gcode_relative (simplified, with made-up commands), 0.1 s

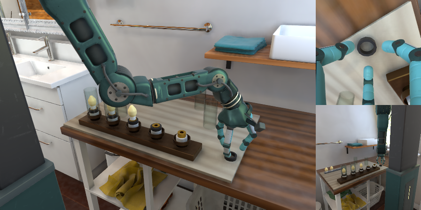R 392 -323 58, 0 0 -100, -53 85 0, 51, tips 0 -34 152, 29 17 153, -29 17 153. Base. Camera -256 -492 528, 74 51 -44, 55 -84 -4

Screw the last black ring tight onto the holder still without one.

G91 G1 X1.1 Y1.0 Z-7.0 A0.0 B0.0 C0.0 S47.7
M100 (thumb) 0.0 1.2 0.9
M100 (index) -3.0 -2.0 -0.1
M100 (middle) 3.0 -2.0 -0.1
